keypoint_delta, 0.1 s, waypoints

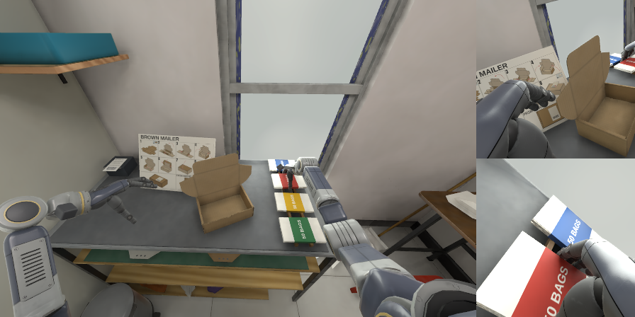R 272 638 617, 0 100 0, 0 0 100, 96, tips 14 -13 123, 21 107 124, 4 105 125, -12 105 122, -28 99 105. L -308 432 320, 50 85 16, -24 31 -92, 96, tips 15 12 123, 21 -106 124, 4 -106 125, -12 -107 121, -28 -105 102. Base. Camera 1511, 0 62 79, 100 0 0

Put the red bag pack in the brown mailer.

R490453485501501507500500493t499514503i500494502m500495500r500496501l500501500 L500500499t500500500i500500500m500500500r500500500l500501500
